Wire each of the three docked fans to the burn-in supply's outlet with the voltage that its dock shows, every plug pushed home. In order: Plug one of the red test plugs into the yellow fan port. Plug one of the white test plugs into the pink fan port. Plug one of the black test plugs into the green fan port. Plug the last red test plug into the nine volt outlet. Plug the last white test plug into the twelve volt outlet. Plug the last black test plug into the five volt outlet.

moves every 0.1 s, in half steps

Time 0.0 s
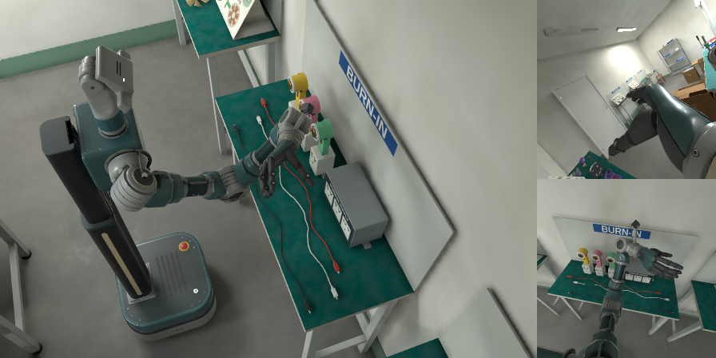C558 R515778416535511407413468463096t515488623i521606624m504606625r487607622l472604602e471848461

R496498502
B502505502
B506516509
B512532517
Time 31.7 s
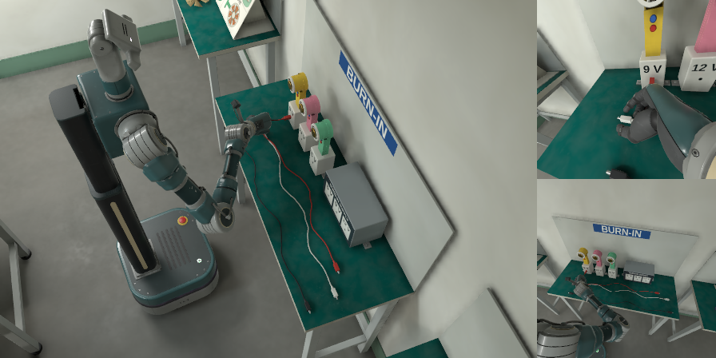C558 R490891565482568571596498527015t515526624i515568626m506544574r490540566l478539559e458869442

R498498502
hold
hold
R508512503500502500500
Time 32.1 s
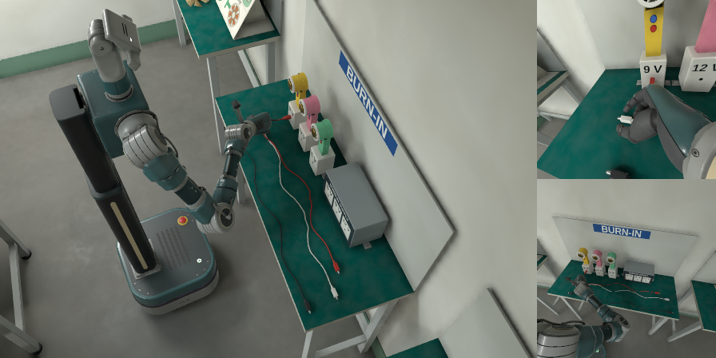C558 R490891565481567572596498527015t515526624i515568626m506544574r490540566l478539559e458869442

R515524506
R513530506500502500500
R508524503
R502518500
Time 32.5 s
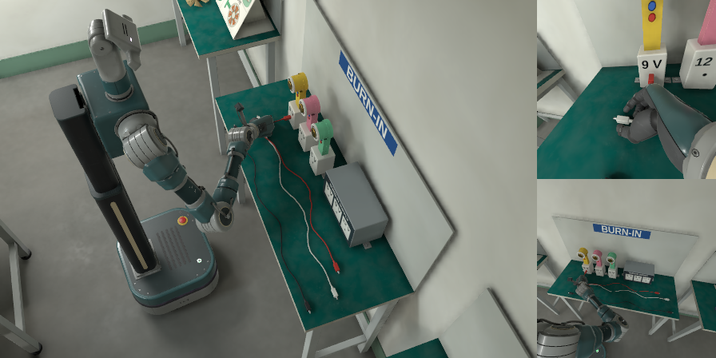C558 R493896565482567572597498526015t515526624i515568626m506543574r490540566l478539559e457870443

R498512502
hold
hold
R498500500
Re506496499
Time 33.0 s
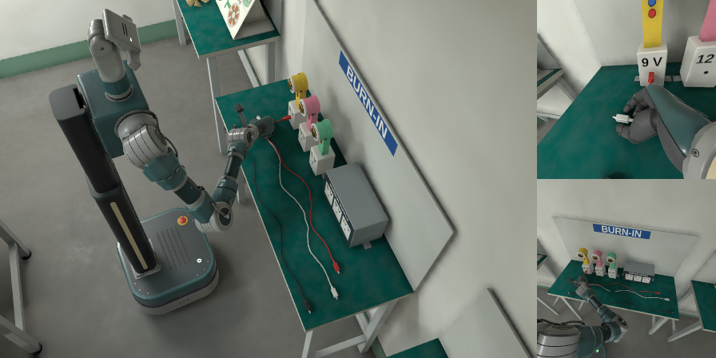C558 R493898565482567572597498526015t515526624i515568626m506544574r490540566l478539559e456870443

hold
hold
Rm499500500
Rt500505500i500494500
hold
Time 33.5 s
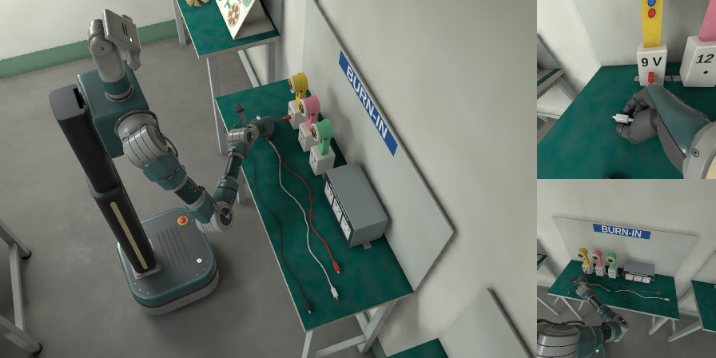C558 R493898565482567572597498526013t515527624i515567626m506544574r490540566l478539559e457870443

Rt500505500i500494500m501500500
Rt500504500i501493500
Rt500504500i501494500
Rt500504500i501493500
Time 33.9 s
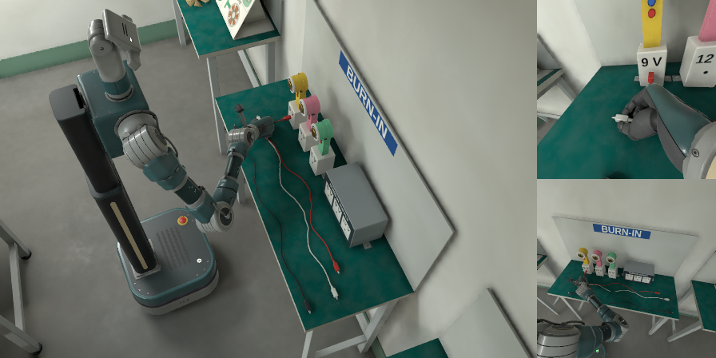C558 R493898565482567572597498526004t515532624i516559626m507544574r490540566l478539559e457870443

Rt500501500i500497499
Rt501510497i502488496m500500499r500500499l500500499
Rt502520494i504479492m500500497r500500497l501500498
Rt503525491i505475489l501501497
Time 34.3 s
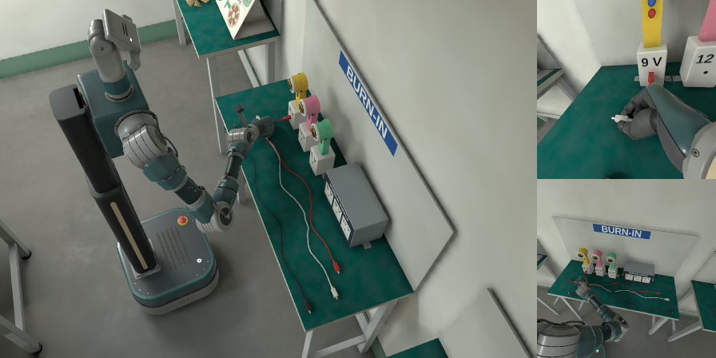C558 R493898565482567572597498526002t515533625i517556626m507544574r490540565l478539559e457870443

Rm500500497r500500497
Rm500500497r500500497l501501497
Ri503476489m500500497r500500497
Rm500500497r500500497l500500498
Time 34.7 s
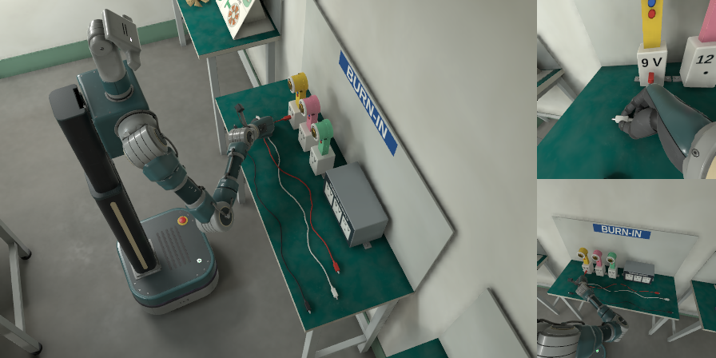C558 R493897565482567572597498526001t513534625i516555626m507544569r490540561l479540555e457870443

Rt504525491m500500497r500500497l500500498
R498498500
R496480498500504500500i504475489m500500497r500501498l500501498
R496458496500508500500
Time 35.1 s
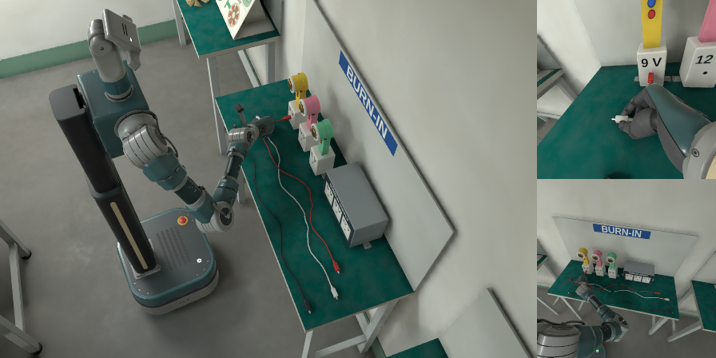C558 R493897565482567572597498526001t513534625i517556626m507544566r490540558l479540553e457870443

R495442493502520504500
R495442489503530506500t505525490i504474488m500501498r499501499l500501499
R496448485505538509500e464522518
R500454480505540509500
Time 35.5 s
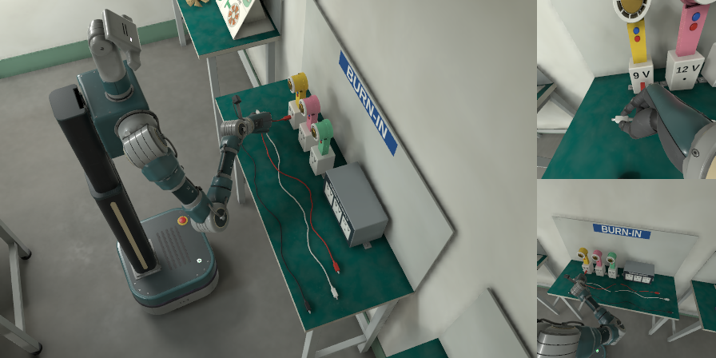C558 R493885563493565575600502507001t512534624i517555626m507545563r490541557l478542551e452873445

R503462478503540508500r500501499
R505468476503538508500
R505472474503538508500
R507474471503538508500
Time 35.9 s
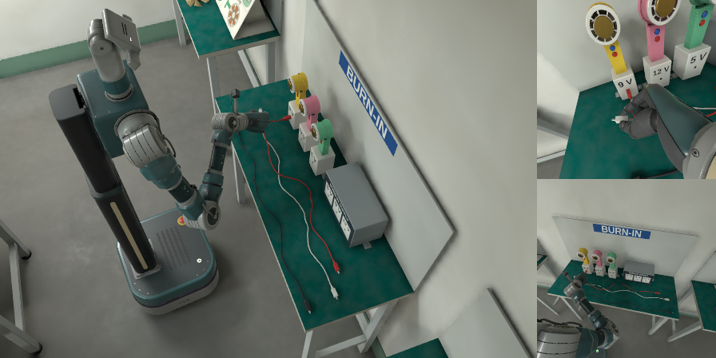C558 R495879559508563577598507484001t512534624i518555626m507545563r490542556l478542551e445877450

R508480469503540508500e473514527
R510484469503540508500
R512490469503538508500
R514492469503538508500e493504521
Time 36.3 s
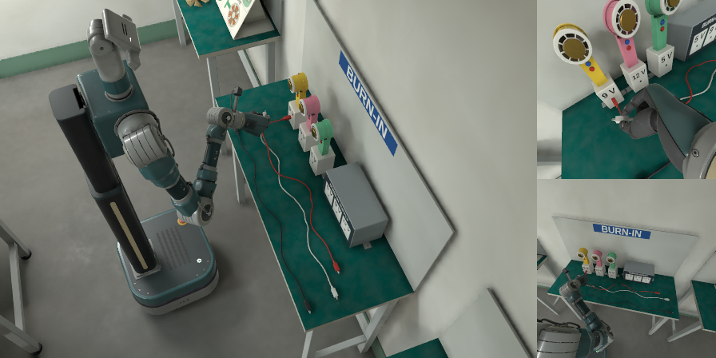C558 R497875552525562574590514458001t512534624i518555626m507545563r490542556l478542551e439880456

R514494467503538508500e513498514
R516496468503540508500e523494511
R516502468503538510500e521494512
R518504470503538508500e510496519
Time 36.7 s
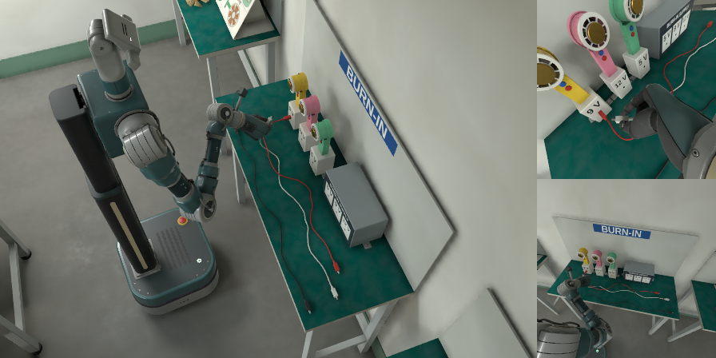C558 R502875544541563566572522434001t512534624i518555626m507545563r490542556l478542551e442879459

R517508472503538508500e497502526
R519510472503540508500e490504531
R519512474505540509500e490504535
R521514476503538508500e492502535
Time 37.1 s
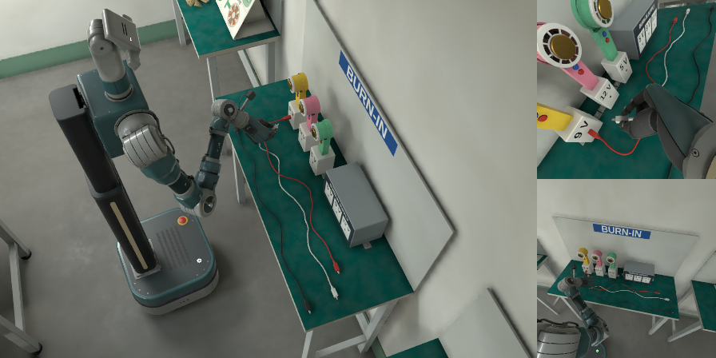C558 R507877538554564555550528418001t512534624i518555626m507545563r490542556l478542551e441880464

R521516478503538508500
R522518480503538508500e485500545
R526528481503538508500
R532534484503534508500t506524491r500501500
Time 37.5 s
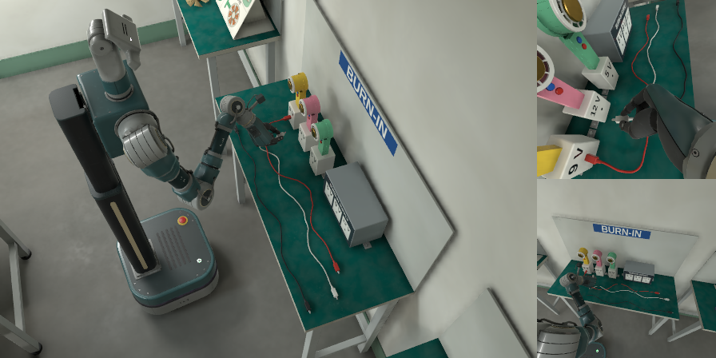C558 R512881533562566542526533409001t512534624i518555626m507545563r490542556l478542551e439880473

R535538490501522506500
R535538496
R520524498
R506508501
